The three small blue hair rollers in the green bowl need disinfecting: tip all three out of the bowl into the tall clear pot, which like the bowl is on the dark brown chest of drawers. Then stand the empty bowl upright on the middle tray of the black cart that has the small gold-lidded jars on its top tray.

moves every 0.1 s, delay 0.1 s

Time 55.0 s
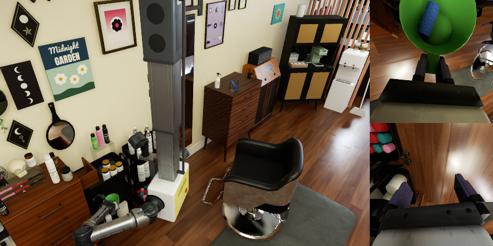C533 R440929630500600500584500445094e496866688 L373883547496585553587477544023e367812448

R500493500e501492500 L500492500e500492500
R500490500e500490500 L500489500e500490500
R500486500e500485500 L500485500e500486500
R500482500e500482500 L500483500e500483500
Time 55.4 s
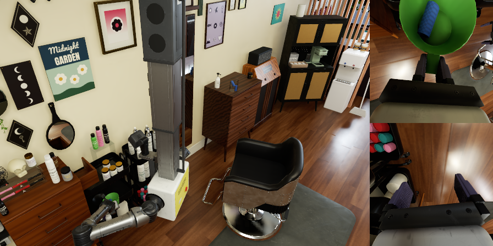C533 R441925630500600500584500445094e496861688 L373879548496585553587477544023e367807448

R499480500e500480500 L500480500e500481500
R500478500e500478500 L500477500e500478500
R500475500e500477501 L499475500e501476499
R500475500e500477501 L499475500e501477499
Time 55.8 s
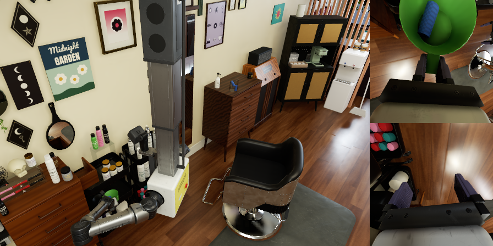C533 R440917630500600500584500445094e496854688 L373871548496585553587477544023e367800448

R500476500e500478501 L500475500e501477499
R500478500e500479501 L500477500e500478500
R500481500e500481500 L500482500e500481500
R500481500e500481500 L500482500e500482500
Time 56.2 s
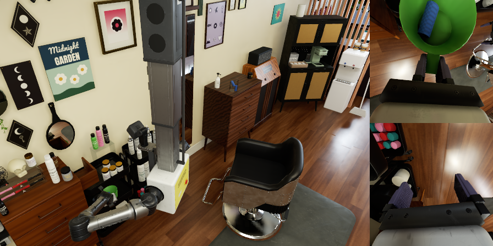C533 R441906630500600500584500445094e496844688 L372860547496584553587477544023e367790448

R500482500e500481500 L500482500e500482500
R500481501e500480500 L500480500e500481500
R499481500e500481500 L500480500e500481500
R500479500e500480500 L500479500e500480500
